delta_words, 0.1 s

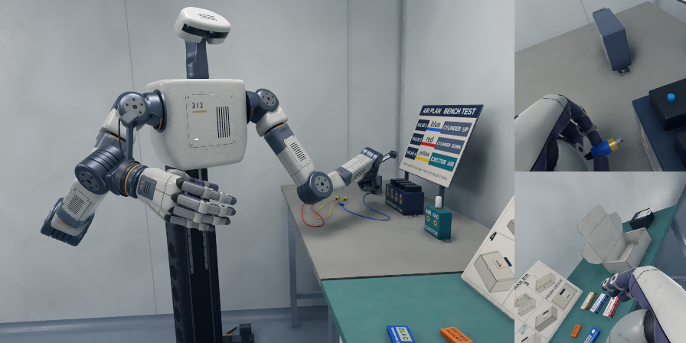R -72 148 612, 90 31 32, 33 3 -94, 96, tips 15 -12 123, 21 106 124, 4 106 125, -13 107 122, -28 104 102. L 495 396 1515, 31 95 5, 14 0 -99, 1, tips 17 -35 105, 19 -57 107, 6 -45 63, -10 -43 56, -22 -42 51. Base. Camera 442, -1 18 98, 100 4 0

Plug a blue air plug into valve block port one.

R right 0 L right 8 down 5 cw 7 close 1t502487493i503514492m500500500r500500500l500500500 B500500500
